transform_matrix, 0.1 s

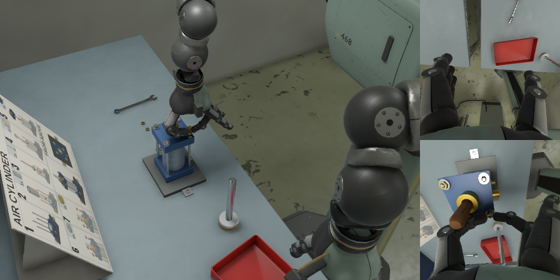R 489 -135 158, 0 0 -100, -100 5 0, 9, tips 0 -14 129, 23 96 135, 0 12 131, -23 96 135. L 537 401 340, 0 0 -100, 0 -100 0, 126, tips 0 76 145, 23 -74 147, 0 -74 147, -23 -74 147. Base. Camera 866 606 996, -35 -60 -72, -88 47 4
right matrix: -0.055 -0.998 -0.003 0.489 -0.998 0.055 0.002 -0.135 -0.002 0.003 -1.000 0.158; gripper: 0.009; thumb: 0.000 -0.014 0.129; index: 0.023 0.096 0.135; middle: 0.000 0.012 0.131; ring: -0.023 0.096 0.135
left matrix: 1.000 -0.001 -0.002 0.537 -0.001 -1.000 -0.001 0.401 -0.002 0.001 -1.000 0.340; gripper: 0.126; thumb: 0.000 0.076 0.145; index: 0.023 -0.074 0.147; middle: 0.000 -0.074 0.147; ring: -0.023 -0.074 0.147
base: 0.000 0.000 0.000

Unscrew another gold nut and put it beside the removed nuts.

right matrix: -0.050 -0.999 -0.004 0.489 -0.999 0.050 0.002 -0.135 -0.002 0.004 -1.000 0.157; index: 0.023 0.100 0.132; ring: -0.023 0.100 0.132
left matrix: 1.000 -0.001 -0.002 0.536 -0.001 -1.000 -0.002 0.401 -0.002 0.002 -1.000 0.340
